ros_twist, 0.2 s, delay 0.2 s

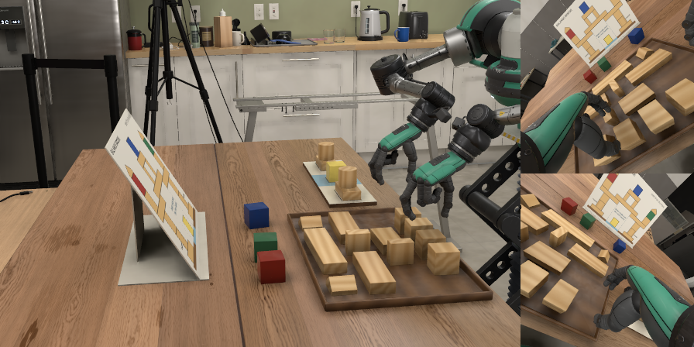R 386 36 115, 0 1 -100, 100 -5 0, 55, tips 15 11 125, 24 82 125, 7 82 125, -10 40 66, -21 39 59. L 387 271 108, 0 0 -100, -100 5 0, 56, tips 15 -11 124, 24 -82 126, 7 -82 125, -10 -40 66, -22 -39 60. Base. Camera 872 1543 580, -10 -96 -28, -99 11 -2

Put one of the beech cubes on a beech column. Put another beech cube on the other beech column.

right_twist: {linear: {x: -0.013, y: 0.112, z: -0.077}, angular: {x: 0.00, y: 0.00, z: 0.00}}
right_gripper: {position: 0.055}
right_thumb: {thumb_x: 0.000, thumb_y: 0.000, thumb_z: 0.000}
right_index: {index_x: 0.000, index_y: 0.000, index_z: 0.000}
right_middle: {middle_x: 0.000, middle_y: 0.000, middle_z: 0.000}
right_ring: {ring_x: 0.000, ring_y: 0.000, ring_z: 0.000}
right_little: {little_x: 0.000, little_y: 0.000, little_z: 0.000}
left_twist: {linear: {x: -0.014, y: 0.107, z: -0.060}, angular: {x: 0.00, y: 0.00, z: 0.00}}
left_gripper: {position: 0.056}
left_thumb: {thumb_x: 0.000, thumb_y: 0.000, thumb_z: 0.000}
left_index: {index_x: 0.000, index_y: 0.000, index_z: 0.000}
left_middle: {middle_x: 0.000, middle_y: 0.000, middle_z: 0.000}
left_ring: {ring_x: 0.000, ring_y: 0.000, ring_z: 0.000}
left_little: {little_x: 0.000, little_y: 0.000, little_z: 0.000}
cmd_vel: {linear: {x: 0.000, y: 0.000}, angular: {z: 0.00}}
